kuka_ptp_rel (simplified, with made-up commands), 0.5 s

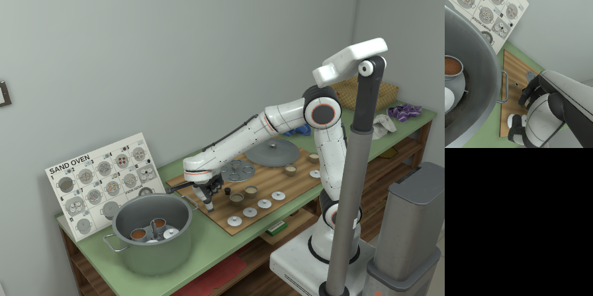R joints -46 9 118 -66 77 72, 464 213 152, -13 -23 -96, 87 -49 1, 13, tips 24 42 155, 25 92 157, 9 62 105, -14 57 94, -30 55 85. Torso joints 470. Base. Camera -504 925 1110, 67 -54 -51, -64 -77 -2

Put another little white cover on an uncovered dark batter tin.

PTP_REL {A1 8.94, A2 -1.22, A3 13.86, A4 -1.81, A5 -14.63, A6 16.76}
